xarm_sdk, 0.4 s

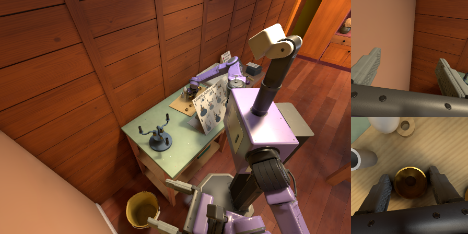R 284 -692 28, 13 -28 -95, -90 -44 0, 66. L 432 363 546, 94 -34 -7, -35 -93 -13, 94. Base. Camera 380 496 1001, 3 -69 -72, -100 -1 -4
right.set_servo_cartesian([283.6, -691.7, 28.3, 180.0, -17.9, -64.1])
right.set_gripper_position(599)
left.set_servo_cartesian([432.4, 363.5, 546.4, -117.8, -81.4, -82.6])
left.set_gripper_position(850)
base.move(0.0, 0.0, 0.0)

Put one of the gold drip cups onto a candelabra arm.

right.set_servo_cartesian([283.7, -691.9, 28.1, 180.0, -17.9, -64.1])
right.set_gripper_position(463)
left.set_servo_cartesian([432.7, 363.5, 546.3, -117.9, -81.4, -82.5])
